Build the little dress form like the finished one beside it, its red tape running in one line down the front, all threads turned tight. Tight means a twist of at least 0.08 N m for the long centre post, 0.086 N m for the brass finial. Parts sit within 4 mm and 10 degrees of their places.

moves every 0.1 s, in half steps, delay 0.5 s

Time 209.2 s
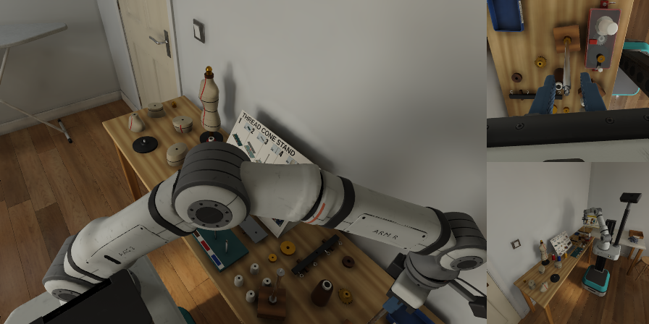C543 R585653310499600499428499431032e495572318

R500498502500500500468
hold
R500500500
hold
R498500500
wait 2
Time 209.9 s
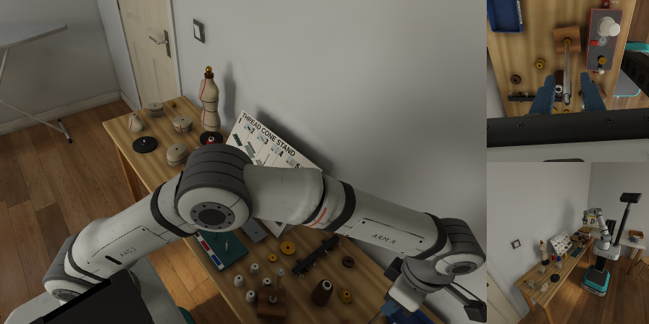C543 R586654310499600499428499431032e496573318

hold
hold
hold
R500484500
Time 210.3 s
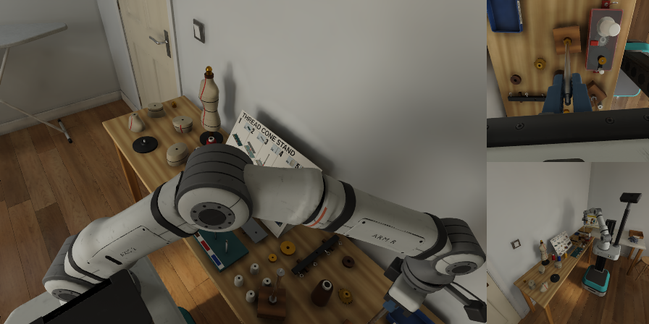C543 R586655310499600500428499431010e496572318

R500466500
R500442502500498498500
R495428505500496498500
R482428514500492498500
R466440525500486500500
R443452544500480500500
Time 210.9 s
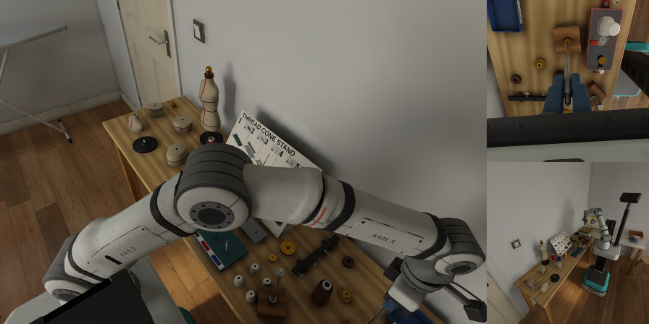C543 R586653310499600500428499431010e495572318

R426462562500476500500
R417474573500478500500
R418484577500482500500
R422494579500482500500
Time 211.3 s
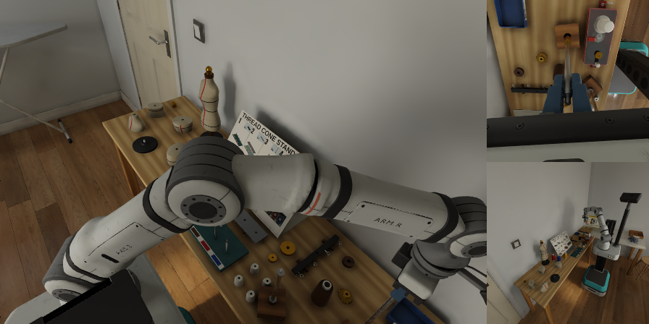C543 R583639312500600500431500428010e490567320

R423498582500482502500
R425502584500480502500
R431504583502478500500
R445502575502476500500
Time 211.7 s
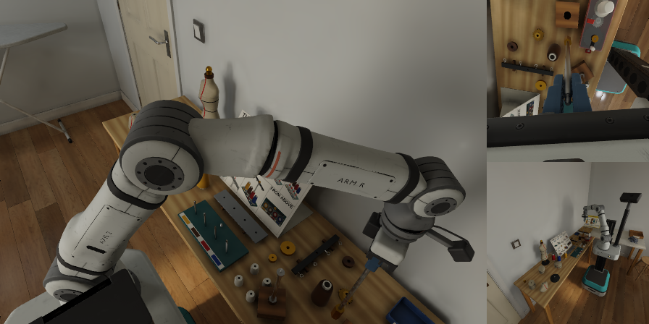C543 R567632326500600500443500418010e474556325

R459500561500476502500
R476500539500480500500
R489500519500488500500
R495498505
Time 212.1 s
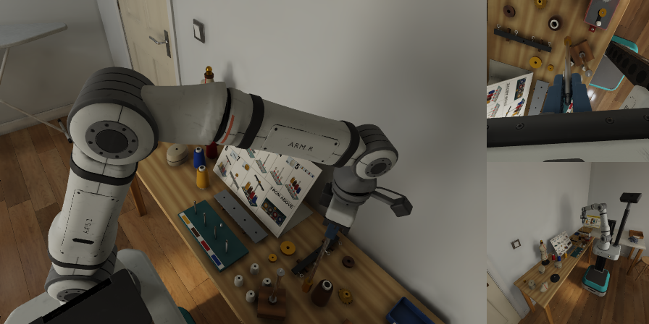C543 R551633343500600499456499410010e460550330

hold
hold
hold
hold
